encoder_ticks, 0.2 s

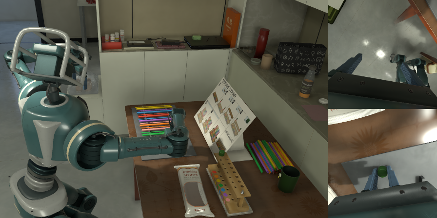R joints 83 29 -95 76 -94 80 -11, 542 -156 783, 0 1 -100, -86 51 0, 25. L joints 2 103 8 110 106 -94 21, 353 440 972, 0 0 -100, 0 -100 0, 110. Torso joints 303. Base. Camera -355 -1002 1766, 59 62 -52, 74 -67 4
2995,2381,962,2918,984,2956,1918,25,2069,3221,2137,3298,3250,974,2289,110,303,0,0,2048

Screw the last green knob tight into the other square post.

3016,2387,971,2930,996,2978,1922,0,2070,3220,2136,3298,3249,973,2289,110,304,0,0,2048
